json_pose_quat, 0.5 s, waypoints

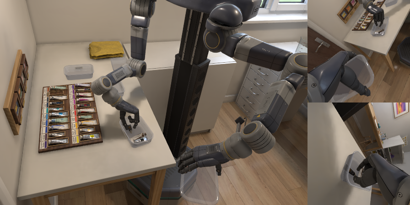R 371 33 33, 20 36 -91, -86 50 1, 9, tips 15 29 124, 15 64 125, 7 43 74, -10 40 66, -21 39 59. L 424 419 153, 0 0 -100, -50 87 0, 96, tips 16 17 121, 21 -113 120, 4 -108 124, -12 -110 121, -28 -104 102. Base. Camera 919 578 804, -61 -48 -63, -67 74 9
{"right": {"position": [0.371, 0.033, 0.033], "rotation": [0.179, -0.486, 0.849, 0.106], "gripper": 0.009, "thumb": [0.015, 0.029, 0.124], "index": [0.015, 0.064, 0.125], "middle": [0.007, 0.043, 0.074], "ring": [-0.010, 0.040, 0.066], "little": [-0.021, 0.039, 0.059]}, "left": {"position": [0.424, 0.419, 0.153], "rotation": [0.001, -0.257, 0.966, 0.000], "gripper": 0.096, "thumb": [0.016, 0.017, 0.121], "index": [0.021, -0.113, 0.120], "middle": [0.004, -0.108, 0.124], "ring": [-0.012, -0.110, 0.121], "little": [-0.028, -0.104, 0.102]}, "base": [0.000, 0.000, 0.000]}

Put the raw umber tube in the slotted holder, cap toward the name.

{"right": {"position": [0.371, 0.033, 0.015], "rotation": [0.180, -0.486, 0.849, 0.106], "gripper": 0.008, "thumb": [0.015, 0.031, 0.124], "index": [0.015, 0.063, 0.125]}, "left": {"thumb": [0.011, -0.015, 0.124], "index": [0.021, -0.080, 0.127], "middle": [0.004, -0.096, 0.125], "ring": [-0.012, -0.094, 0.125], "little": [-0.028, -0.103, 0.103]}}
